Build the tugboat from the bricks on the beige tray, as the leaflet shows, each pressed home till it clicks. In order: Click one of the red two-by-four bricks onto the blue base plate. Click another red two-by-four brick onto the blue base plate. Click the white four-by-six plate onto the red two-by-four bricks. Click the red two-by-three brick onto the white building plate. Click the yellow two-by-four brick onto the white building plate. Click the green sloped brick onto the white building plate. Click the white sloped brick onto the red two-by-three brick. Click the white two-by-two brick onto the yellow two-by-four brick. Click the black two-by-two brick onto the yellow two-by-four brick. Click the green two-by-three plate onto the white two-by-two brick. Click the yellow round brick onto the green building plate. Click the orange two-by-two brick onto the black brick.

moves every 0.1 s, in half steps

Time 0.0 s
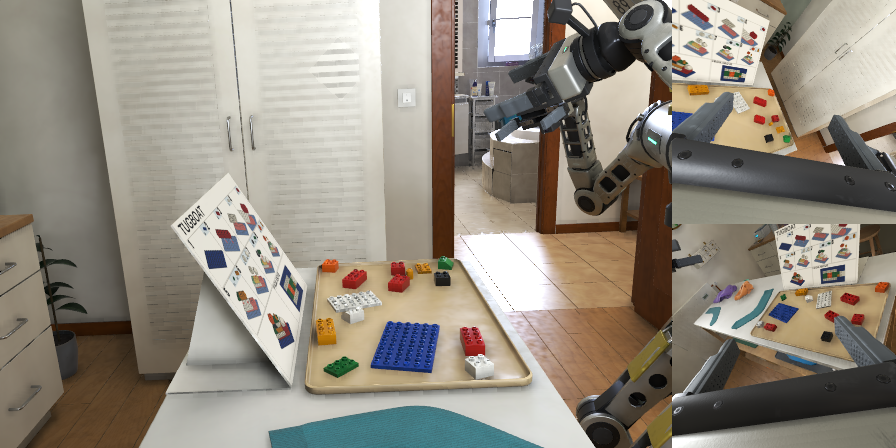C515 R598539567429531437443527577110e663588614 L562514476433536565551458575110e612536382

hold
B501500503
B502500512
B504500525
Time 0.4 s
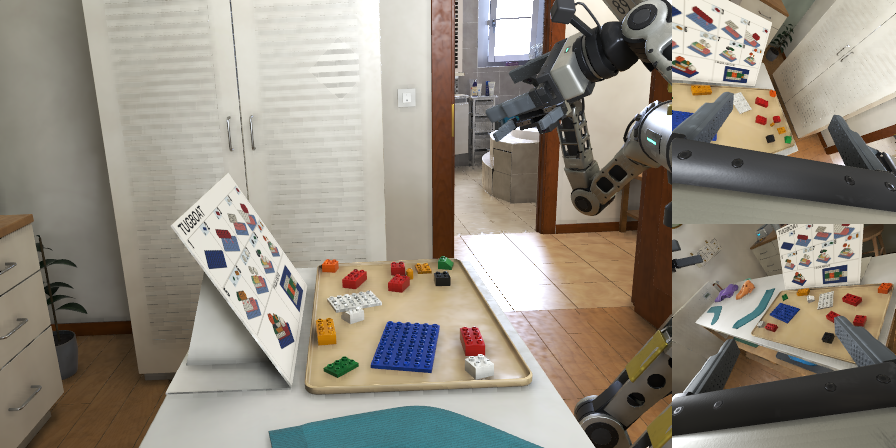C515 R596539565431531435441527576110e661588614 L562514473432536564549458576110e614536382

R499500498 B506500538
L500500497 B509500548
B511501557
B512501564
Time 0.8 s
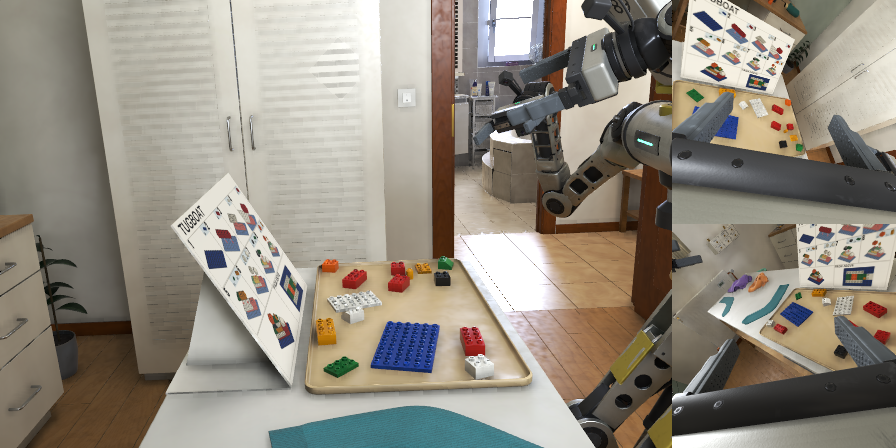C515 R582539554442531425429527566110e642588613 L564514458422536552536458583110e627537376

R499500498 B512501570
B512501574
B513501576
B513501575
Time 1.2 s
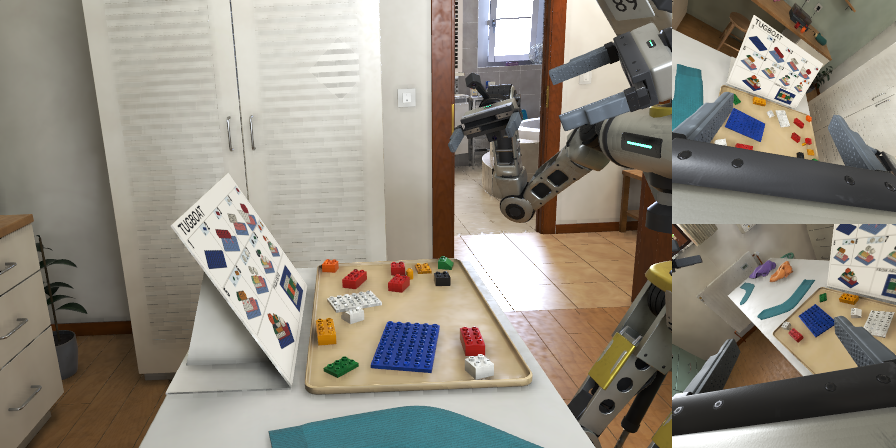C515 R567539534460531414416527548110e612588605 L571514437413536533516457589110e650537371

B513501572
B512501567
B511500560
B509500552
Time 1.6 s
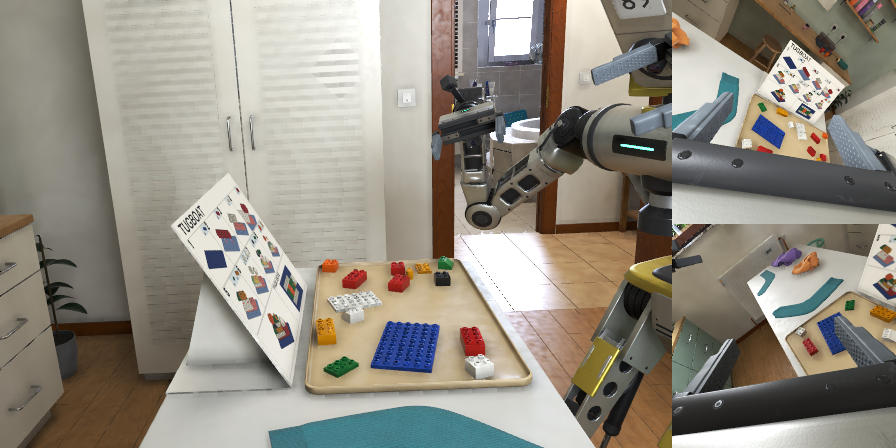C515 R557539515478531407409527530110e586588592 L580514420408536515498457590110e672537372

R501500502 B507500542
B505500531
R501500502 B503500519
L498500501
